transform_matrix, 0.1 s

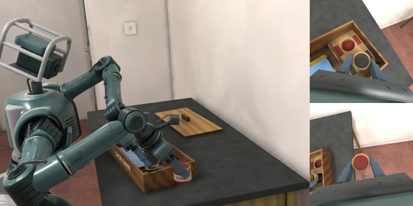R 431 -484 156, 60 6 -80, 9 -100 0, 48. L 393 -230 86, 48 -35 -80, -60 -80 -1, 48. Base. Camera 192 -1389 605, 19 95 -26, 97 -22 -8
right matrix: 0.797 0.091 0.597 0.431 0.071 -0.996 0.057 -0.484 0.599 -0.003 -0.800 0.156; gripper: 0.048
left matrix: 0.637 -0.602 0.482 0.393 -0.491 -0.798 -0.349 -0.230 0.594 -0.014 -0.804 0.086; gripper: 0.048
base: 0.000 0.000 0.000

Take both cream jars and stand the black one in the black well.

right matrix: 0.797 0.091 0.597 0.430 0.071 -0.996 0.057 -0.484 0.600 -0.003 -0.800 0.156; gripper: 0.038
left matrix: 0.636 -0.602 0.482 0.390 -0.491 -0.798 -0.349 -0.232 0.595 -0.014 -0.804 0.084; gripper: 0.039
